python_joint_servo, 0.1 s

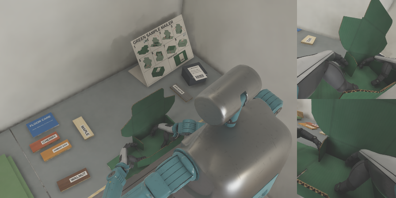R joints 7 13 -45 106 -8 -56 62, 395 -2 840, 7 41 -91, 100 -5 6, 72, tips 15 4 124, 21 90 126, 4 90 125. L joints 20 51 -61 92 -9 16 122, 388 126 863, -8 -90 -43, -100 9 -1, 71, tips 15 -3 124, 21 -88 126, 4 -90 126. Torso joints 387. Base. Camera -261 593 2181, 51 -41 -75, -62 -79 1
right.servo_j([0.128, 0.233, -0.783, 1.854, -0.134, -0.986, 1.084])
right.gripper.move(0.072)
right.move_thumb(0.015, 0.004, 0.124)
right.move_index(0.021, 0.090, 0.126)
right.move_middle(0.004, 0.090, 0.125)
left.servo_j([0.350, 0.885, -1.067, 1.607, -0.166, 0.273, 2.121])
left.gripper.move(0.071)
left.move_thumb(0.015, -0.003, 0.124)
left.move_index(0.021, -0.088, 0.126)
left.move_middle(0.004, -0.090, 0.126)
torso.move(0.387)
base.move(0.000, 0.000, 0.000)

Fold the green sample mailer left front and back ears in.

right.servo_j([0.120, 0.227, -0.784, 1.815, -0.152, -0.955, 1.094])
right.gripper.move(0.075)
right.move_thumb(0.013, 0.004, 0.125)
right.move_index(0.021, 0.089, 0.126)
right.move_middle(0.003, 0.096, 0.126)
left.servo_j([0.309, 0.811, -1.033, 1.647, -0.155, 0.151, 2.084])
left.move_thumb(0.016, -0.004, 0.124)
